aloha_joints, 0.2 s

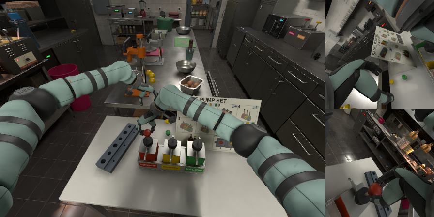R joints 70 11 -56 64 115 -83 -25, 445 117 249, -3 0 -100, -26 97 1, 25, tips 13 19 104, 19 57 105, 5 55 104. L joints 78 45 -72 66 123 -62 -14, 596 130 299, 0 0 -100, -50 87 0, 59, tips 13 -3 104, 20 -75 105, 5 -75 105. Torso joints 381. Base. Head 6 41. Camera 85 9 720, 74 7 -67, 10 -100 0
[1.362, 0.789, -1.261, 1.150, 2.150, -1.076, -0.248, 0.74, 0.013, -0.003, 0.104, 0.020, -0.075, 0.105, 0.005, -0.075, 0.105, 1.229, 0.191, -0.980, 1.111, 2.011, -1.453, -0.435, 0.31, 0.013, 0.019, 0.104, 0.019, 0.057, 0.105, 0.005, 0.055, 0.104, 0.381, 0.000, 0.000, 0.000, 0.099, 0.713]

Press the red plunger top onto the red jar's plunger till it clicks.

[1.389, 0.807, -1.255, 1.168, 2.164, -1.105, -0.219, 0.74, 0.013, -0.003, 0.104, 0.020, -0.075, 0.105, 0.005, -0.075, 0.105, 1.229, 0.196, -0.981, 1.123, 2.011, -1.455, -0.426, 0.32, 0.013, 0.017, 0.104, 0.019, 0.059, 0.105, 0.005, 0.056, 0.104, 0.381, 0.000, 0.000, 0.000, 0.099, 0.714]
